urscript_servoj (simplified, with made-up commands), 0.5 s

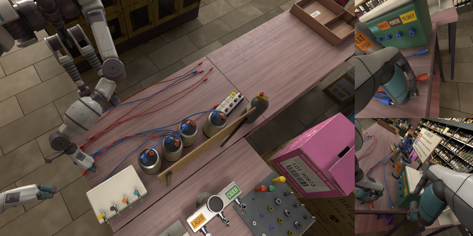R joints 125 49 -97 50 142 -71 -73, 909 -416 263, 10 22 -97, 40 88 24, 10, tips 24 36 133, 26 80 135, 8 54 93. L joints 103 -8 -92 63 38 -86 110, 821 -284 10, 8 -12 -99, -86 -51 -1, 0, tips 25 -47 133, 28 -65 135, 8 -54 84. Torso joints 414. Base. Camera 1241 -34 1184, -30 27 -91, 58 81 4
right: servoj([2.1772, 0.8527, -1.6873, 0.8771, 2.4808, -1.2338, -1.2683])
right: rq_move(233)
right: set_thumb([0.024, 0.036, 0.133])
right: set_index([0.026, 0.080, 0.135])
right: set_middle([0.008, 0.054, 0.093])
left: servoj([1.8035, -0.1437, -1.6052, 1.1003, 0.6567, -1.5052, 1.9134])
left: rq_move(255)
left: set_thumb([0.025, -0.047, 0.133])
left: set_index([0.028, -0.065, 0.135])
left: set_middle([0.008, -0.054, 0.084])
set_torso([0.414])
set_base([0.000, 0.000, 0.0000])

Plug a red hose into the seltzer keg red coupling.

right: servoj([2.1778, 0.8520, -1.6870, 0.8751, 2.4809, -1.2351, -1.2687])
right: rq_move(232)
right: set_thumb([0.024, 0.037, 0.133])
right: set_index([0.026, 0.081, 0.135])
left: servoj([1.8629, -0.1112, -1.5719, 1.1828, 0.6993, -1.5735, 1.9065])
left: set_thumb([0.025, -0.056, 0.128])
left: set_index([0.030, -0.056, 0.130])
left: set_middle([0.008, -0.056, 0.079])
set_base([0.000, 0.000, 0.0001])
